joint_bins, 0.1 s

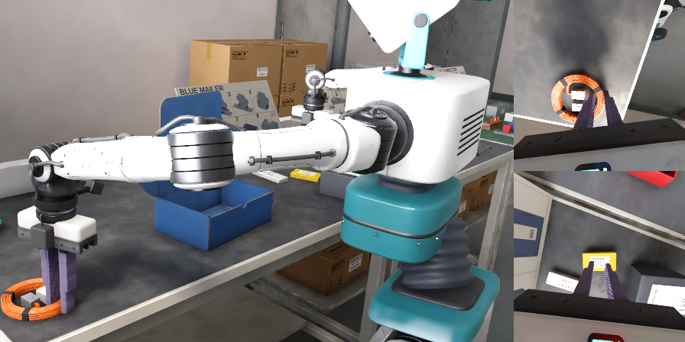R joints 100 63 -107 82 -85 83 -73, 497 -435 863, 0 0 -100, -100 -2 0, 26. L joints 99 73 -114 75 96 -76 -77, 449 549 815, 0 0 -100, -98 -20 0, 21. Torso joints 312. Base. Camera -281 1076 1350, 52 -80 -30, -83 -56 7

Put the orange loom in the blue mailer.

128 128 128 128 128 129 141 52 128 128 128 128 128 128 128 14 128 128 128 128
